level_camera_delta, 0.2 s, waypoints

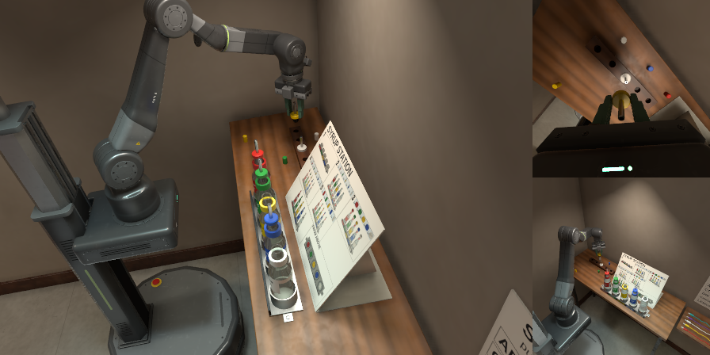R 18 712 1158, 1 100 1, 85 0 -53, 33. Base. Camera 892, -7 65 76, 99 11 0

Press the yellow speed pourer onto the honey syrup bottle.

R501491448499500500490 B500500500
